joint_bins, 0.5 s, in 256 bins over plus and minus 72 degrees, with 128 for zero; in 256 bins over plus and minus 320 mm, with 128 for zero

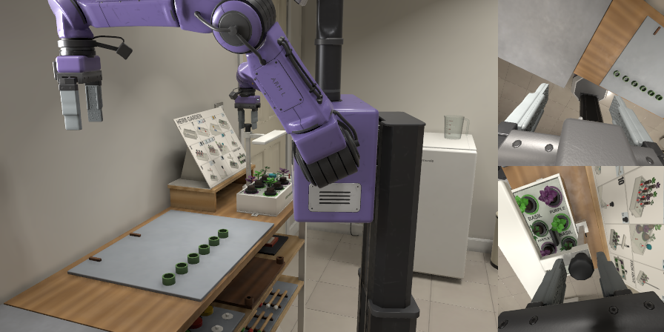R joints 124 95 82 56 -52 -142 128, 295 -769 313, -1 0 -100, 92 -40 -1, 46. L joints 154 13 22 69 15 -110 51, 545 218 484, 0 0 -100, 0 -100 0, 94. Torso joints 822. Base. Camera 154 1105 613, 7 -97 -24, -100 -7 -1

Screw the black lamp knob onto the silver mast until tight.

130 125 132 125 133 118 134 163 128 128 128 128 128 128 128 255 128 128 128 128
